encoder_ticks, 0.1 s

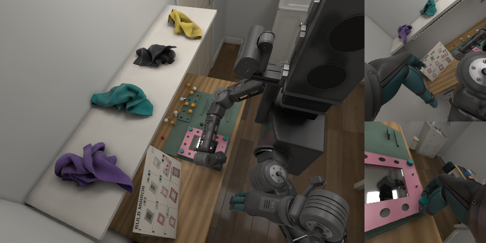R joints 56 -6 -100 81 83 -106 -134, 253 70 58, 0 0 -100, -67 -74 0, 25, tips 15 27 124, 24 67 125, 7 66 125, -10 40 66. L joints 112 134 -24 138 142 -114 22, 72 374 574, 0 0 -100, -100 0 0, 96, tips 15 12 123, 21 -106 124, 4 -106 125, -13 -107 122. Torso joints 661. Base. Camera 159 537 1250, 28 -47 -84, -93 -36 -11
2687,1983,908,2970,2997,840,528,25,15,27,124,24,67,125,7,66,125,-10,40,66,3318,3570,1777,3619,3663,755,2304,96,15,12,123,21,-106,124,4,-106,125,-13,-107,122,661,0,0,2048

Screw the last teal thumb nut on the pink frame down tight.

2679,1994,923,2971,3004,850,564,16,15,30,124,23,61,125,7,61,125,-10,40,66,3318,3570,1777,3619,3663,755,2304,96,15,12,123,21,-106,124,4,-106,125,-13,-107,122,661,0,0,2048
